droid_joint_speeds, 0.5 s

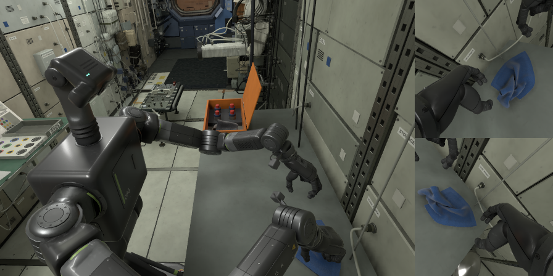R joints 81 34 -81 85 59 -61 36, 601 -118 149, 1 0 -100, 94 33 1, 47, tips 15 16 124, 23 77 125, 6 78 125, -10 40 66, -21 39 59. L joints 59 18 -40 82 37 -82 17, 609 102 161, 0 0 -100, -94 34 0, 47, tips 15 -16 124, 23 -77 125, 6 -78 125, -10 -40 66, -21 -39 60. Torso joints 319. Base. Camera 376 -514 797, -10 83 -55, 99 7 -7

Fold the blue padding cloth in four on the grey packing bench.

[-0.05, -0.29, -0.03, -0.54, 0.12, 0.25, -0.36, 0.51, 0.000, 0.000, 0.000, 0.000, 0.000, 0.000, 0.000, 0.000, 0.000, 0.000, 0.000, 0.000, 0.000, 0.000, 0.000, 0.09, -0.22, -0.04, -0.62, 0.03, 0.40, -0.33, 0.52, 0.000, 0.000, 0.000, 0.000, 0.000, 0.000, 0.000, 0.000, 0.000, 0.000, 0.000, 0.000, 0.000, 0.000, 0.000, 0.000, 0.000, 0.000, 0.000]
